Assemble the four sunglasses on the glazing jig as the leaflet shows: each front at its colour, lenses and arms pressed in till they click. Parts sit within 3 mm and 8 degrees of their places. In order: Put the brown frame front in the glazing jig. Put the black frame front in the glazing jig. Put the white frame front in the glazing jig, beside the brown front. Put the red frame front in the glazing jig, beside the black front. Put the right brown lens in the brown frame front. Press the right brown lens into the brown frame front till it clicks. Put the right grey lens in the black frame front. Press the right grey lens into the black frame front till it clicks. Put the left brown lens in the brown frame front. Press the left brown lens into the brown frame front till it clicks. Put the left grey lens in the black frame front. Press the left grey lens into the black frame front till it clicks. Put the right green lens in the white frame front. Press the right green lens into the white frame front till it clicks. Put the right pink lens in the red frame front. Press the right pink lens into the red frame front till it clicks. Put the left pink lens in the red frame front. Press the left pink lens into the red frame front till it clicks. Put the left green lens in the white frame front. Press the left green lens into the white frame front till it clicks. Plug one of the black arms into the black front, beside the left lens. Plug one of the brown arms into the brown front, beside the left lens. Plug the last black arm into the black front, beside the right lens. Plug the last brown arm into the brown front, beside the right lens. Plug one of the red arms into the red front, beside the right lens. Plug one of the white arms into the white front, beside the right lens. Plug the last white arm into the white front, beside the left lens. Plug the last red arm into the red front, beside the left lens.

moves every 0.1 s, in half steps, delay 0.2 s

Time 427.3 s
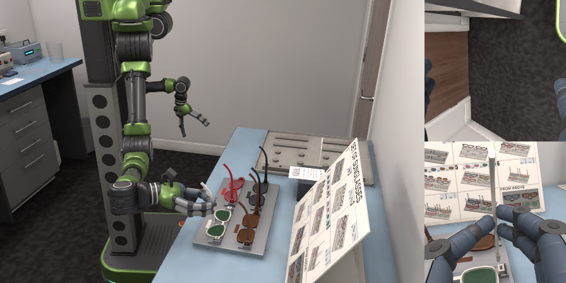C525 R495650467593509464464498407000t500492645i512508646m488508647e432650556 L474701708550584480419553525126t500575645i512426647m488426647e375643726

R506500499
R502498501
hold
hold
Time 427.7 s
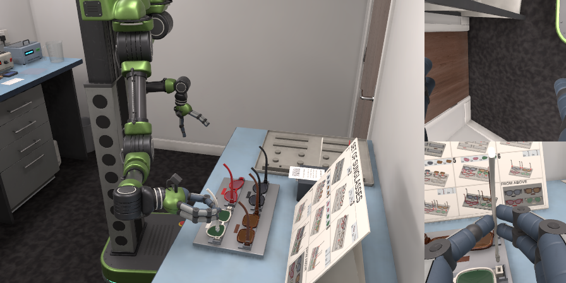C525 R498651466593510465465499406000t500491645i512508646m488507647e433649555 L474701709550585480419553525126t500575645i512426647m488426647e375643726

hold
hold
R501498506
hold
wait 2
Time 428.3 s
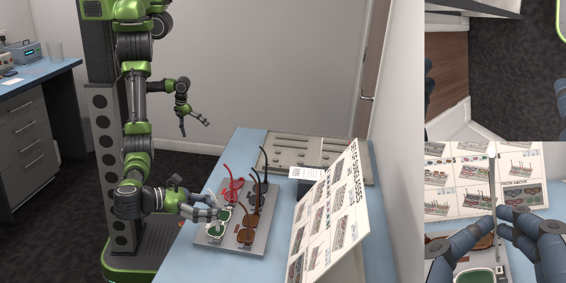C525 R498651466593510465465499406000t500491645i512508646m488507647e433649555 L474701709550584480419553525126t500575645i512426647m488426647e375643726

hold
R500510503499502502500
R500520503497502500500
R500526503497502500500
R499524502497502500500
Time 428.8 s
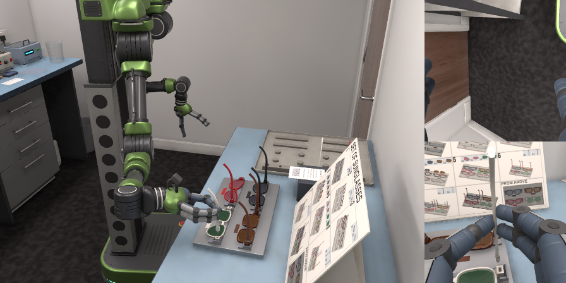C525 R498652467593511465465498407000t500491645i512508646m488507647e433650556 L474701709550584480419553525126t500575645i512426647m488426647e375643726

R499522502497502500500
R499518502
R499512502
hold
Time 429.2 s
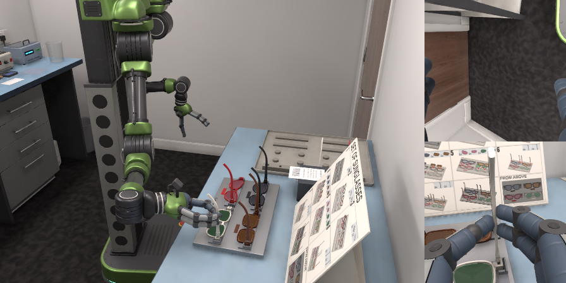C525 R498656466593510464464497407000t500491645i512508646m488507647e433650556 L474701709550584480419553525126t500575645i512426647m488426647e375643726

hold
hold
Rt500515493i500488495m500486494
Rt500523486i500481490m500480489
R500506503t500525485i500479489m500478488
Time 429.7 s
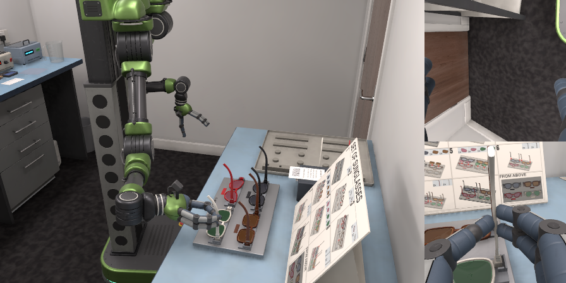C525 R498657466593510463464496407000t500491645i512508646m488507647e433650556 L474701709550584480419553525126t500575645i512426647m488426647e375643726

R500514503
R500520503m500478488
R500526503
R502532501
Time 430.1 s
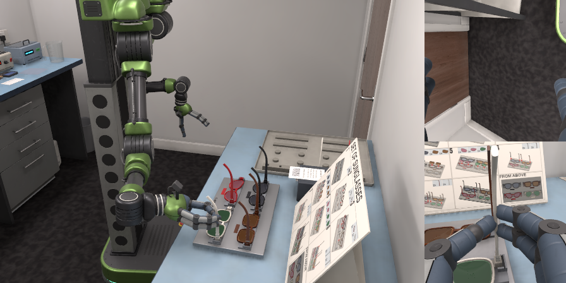C525 R498657466593509463464496407000t500493644i512508646m488507646e433650556 L474701709550584480419553525126t500575645i512426647m488426647e375643726

R502536501
R503538500
R503534500
R503516500
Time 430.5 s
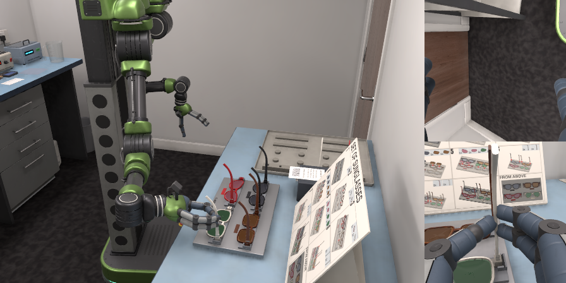C525 R498658467593508463463495407000t500493644i512508646m488507646e433650556 L474701709550584480419554525126t500575645i512426647m488426647e375643726

R503502502
hold
R503502502
hold
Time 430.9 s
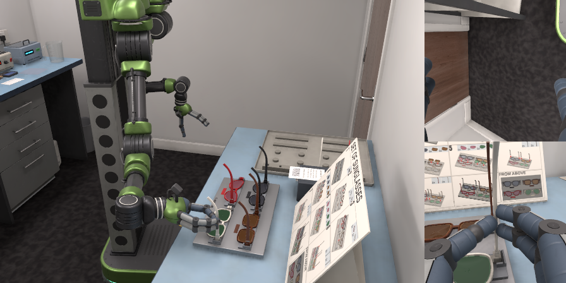C525 R498659466593509463463496407000t500494644i512508646m488507646e433650556 L474701709550584480419554525126t500575645i512426647m488426647e375643726

hold
hold
R503502502t500513494i500489495m500489495
R503500502t500499500i500499500m500499500
Rt500498500i500501500m500501500
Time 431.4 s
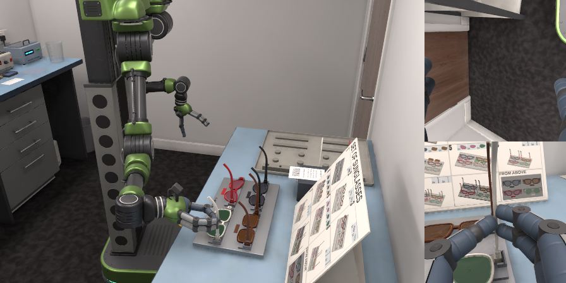C525 R498659466592510463463496407000t500493644i512508646m488507647e433650556 L474701709550584480419553525126t500575645i512426647m488426647e375643726

Rt500497500i500502500m500502500
Rt500497499i500503499m500503499
R498496503t500495500i500505499m500506499
R487492507t500494501i500504500
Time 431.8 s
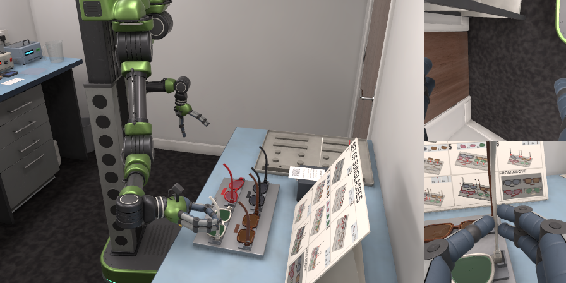C525 R498660466592510463463497407003t500490644i512511647m488510647e433650556 L474701708550585480419553526126t500575645i512426647m488426647e375643726

R472490514t500496501m500504500
R458490518t500498501
R450488519t500499501
R446480514498502499500
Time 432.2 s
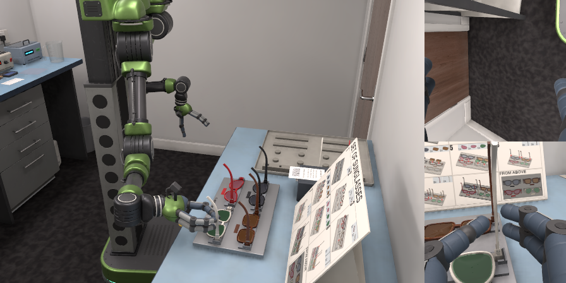C525 R495658468592510463463496407013t500485645i512515646m488515646e432651558 L474701709550584480419553525126t500575645i512426647m488426647e375643726

R448466503496508495500
R451440482494518488500
R457410464490526480500
R478378453485536473500
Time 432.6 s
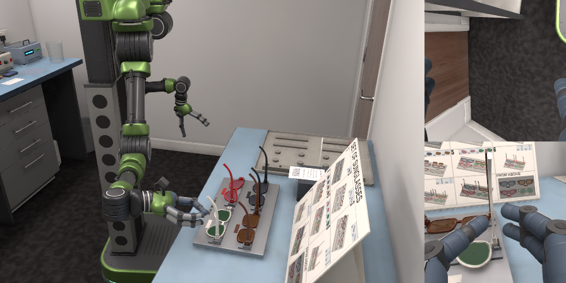C525 R487654468591508460460496408014t500484646i512515646m488515646e429653561 L474701709550584480419553525126t500575645i512426647m488426647e375643726

R508360453484542468500
R552358469484544465500
R590366488485542463500
R621378510485540463500
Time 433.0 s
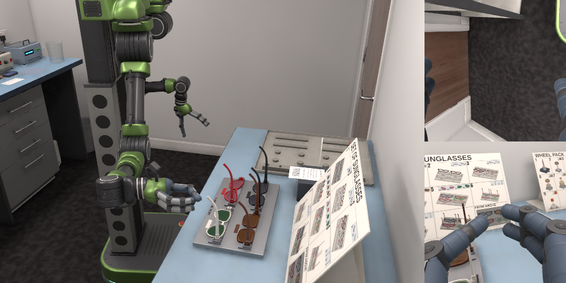C525 R486633460581491442441497419014t500484646i512515647m488515646e429654563 L474701708550584480419553525126t500575645i512426647m488426647e375643726

R639388526488538466500
R647400542490536467500
R650408555493534470500
R649416569496534469500
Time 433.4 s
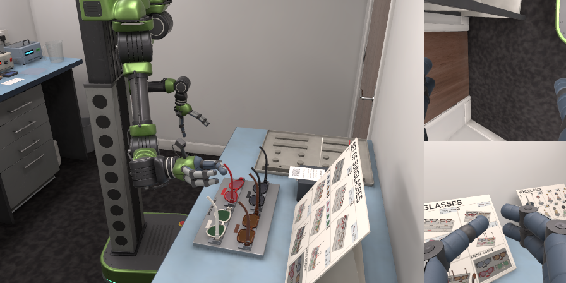C525 R506614462563473427426505433014t500484646i512515647m488515646e438657570 L474701709550585480419553525126t500575645i512426647m488426647e375643726

R649422579499534469500
R648436593500534470500
R646448605502536471500
R642466617504538475500
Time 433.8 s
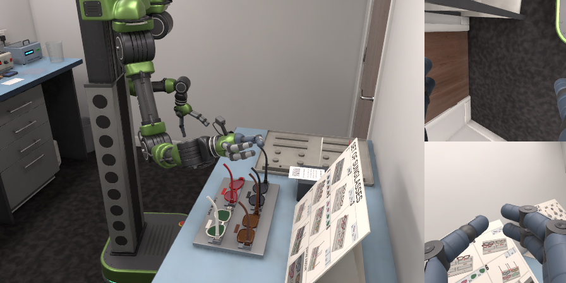C525 R529602472543463418416517448014t500484646i512515647m488515646e448658576 L474701709550585480419553526126t500575645i512426647m488426647e375643726

R636482625509540479500
R628498632513540487500
R619508637516540492500
R609522644518540499500
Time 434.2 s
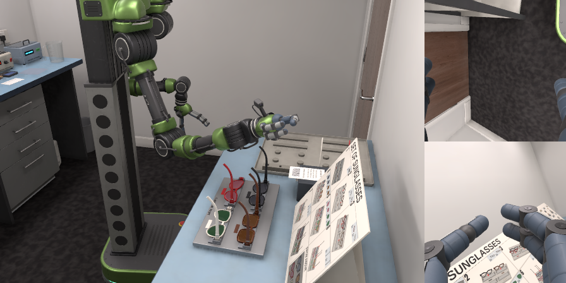C525 R552598490520462410410530468014t500484646i512515647m488515646e461657583 L474701709550585480419553526126t500575645i512426647m488426647e375643726

R601530648519538505500
R591538651521536509500
R583542655521534511500
R574544656522532514500
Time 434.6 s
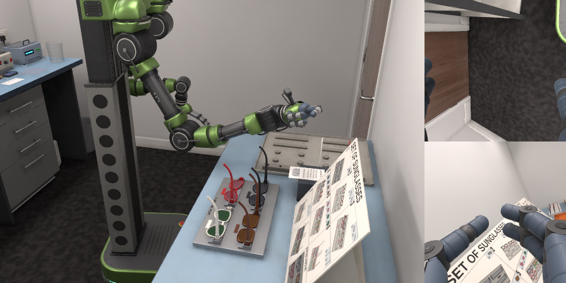C525 R569602513500472404405531491014t500484646i512515647m488515646e475652592 L474701709550585480419553525126t500575645i512426647m488426647e375643726

R566546660523530515500
R560546662523526515500
R554546663524524518500
R548546663525520520500
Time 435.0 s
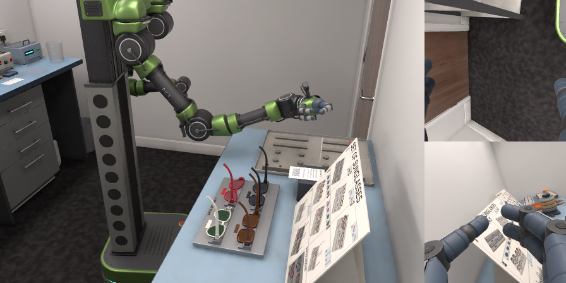C525 R580610538486483403403523510014t500484646i512515647m488515646e488645602 L474701709550585480419553525126t500575645i512426647m488426647e375643726

R542544661527518521500
R536540656525514520500
R527536645524512518500
R519528616521508516500
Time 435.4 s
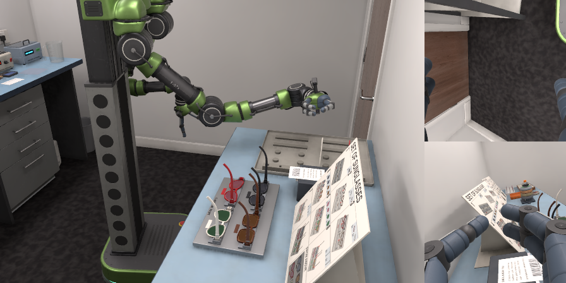C525 R588618564477494403403510523014t500484646i512515647m488515646e498635614 L474701709550585480419553525126t500575645i512426647m488426647e375643726

R511520584516506512500
R503512548
R500506523
hold
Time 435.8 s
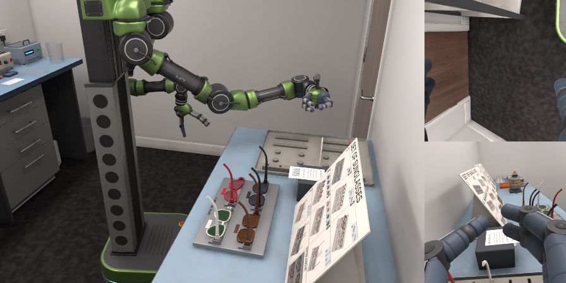C525 R591622580473501404404500527014t500484646i512515647m488515646e504627622 L474701709550585480419553525126t500575645i512426647m488426647e375643726

hold
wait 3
R496498495
hold
hold
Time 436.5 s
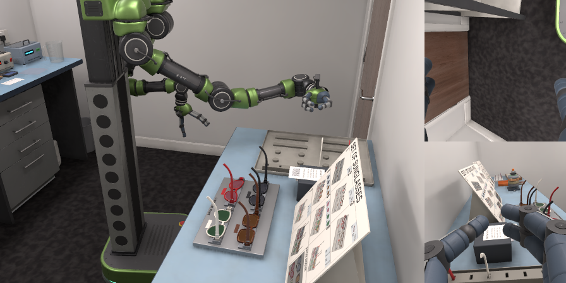C525 R591623581473501404404500527014t500484646i512515647m488515646e504626623 L474701709550585480419553525126t500575645i512426647m488426647e375643726

hold
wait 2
R496504499 L498504499
R496516499e498520499 L498516499e501518498
R497534498e500536500 L498534499e501536498
